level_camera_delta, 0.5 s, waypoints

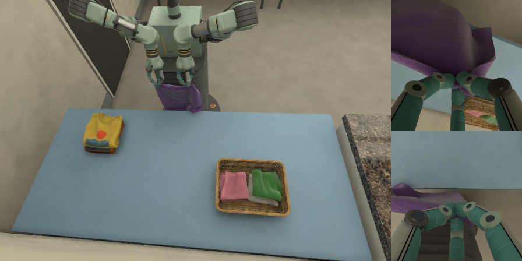R -258 821 763, -2 94 -34, -83 17 54, 0, tips 0 -7 147, 5 1 147, -9 6 148. L -103 820 751, -2 94 -34, 69 26 67, 4, tips 0 8 146, 5 -7 146, -12 -5 145. Base. Camera 1835, -6 87 49, 100 7 0

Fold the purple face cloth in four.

R500500500500500500552t500532476i461479459m542476457 L500500500500500500534t500469477i467524464m535518469 B500500500
